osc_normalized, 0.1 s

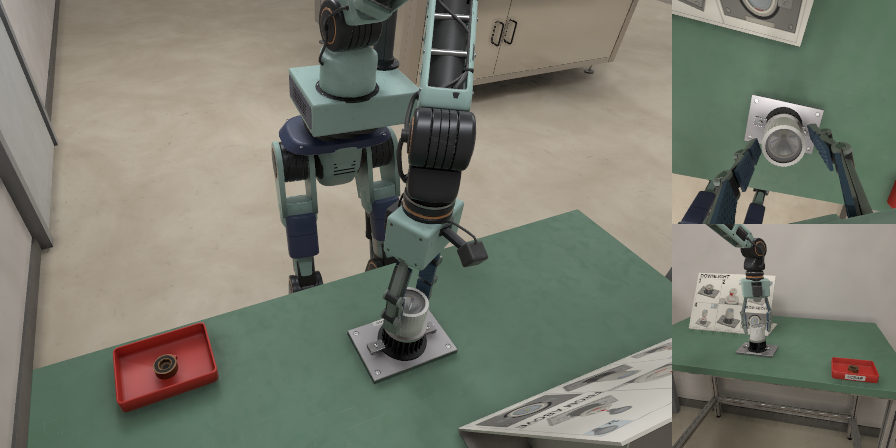R 614 -108 960, 1 -1 -100, 53 -85 1, 76. Base. Camera 1011 -373 1506, -72 26 -65, 32 95 3

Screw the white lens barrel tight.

[0.000, -0.001, 0.063, 0.000, 0.000, 0.014, -0.19, 0.000, 0.000, 0.000]
